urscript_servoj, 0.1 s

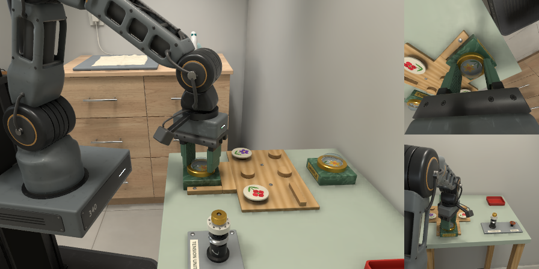R joints 6 10 114 0 56 102, 446 -42 48, 1 0 -100, -95 31 0, 46. Torso joints 347. Base. Camera 542 -566 356, -16 89 -42, 98 17 0
servoj([0.1101, 0.1750, 1.9902, 0.0045, 0.9733, 1.7759])
rq_move(131)
set_torso([0.347])
set_base([0.000, 0.000, 0.0000])

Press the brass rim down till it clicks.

servoj([0.1100, 0.1648, 1.9953, 0.0044, 0.9761, 1.7761])
rq_move(22)
set_torso([0.346])
